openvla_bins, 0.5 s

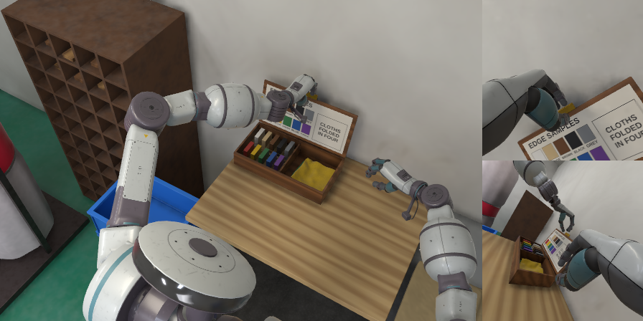R 464 64 1645, -30 15 94, -45 -90 0, 18, tips 22 39 153, 30 77 154, 6 77 154. L 251 -242 1774, 30 16 94, -44 90 -1, 20, tips 21 -38 152, 30 -78 154, 6 -79 155. Base. Camera 1524, -1 -64 -77

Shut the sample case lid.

128 128 128 128 128 128 38 128 128 128 128 128 128 128 128 128 134 121 137 128 128 128 45 128 128 128 128 128 128 128 128 128 128 128 128
